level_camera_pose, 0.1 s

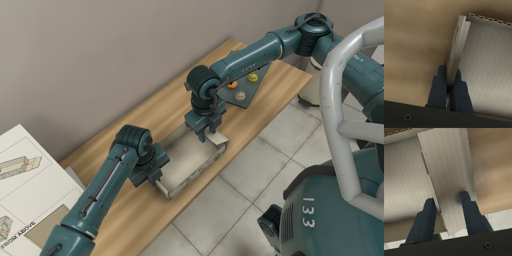R -8 586 406, 0 100 1, 74 -1 67, 34. L -166 631 286, -1 100 0, 74 1 67, 6. Base. Camera 1477, -7 80 59, 100 9 0
R498647352500600501574499567034 L458658321499600500574501567006 B500500500

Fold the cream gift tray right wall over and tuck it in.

R499640353499600500574501567034 L459658321499600500575501566000
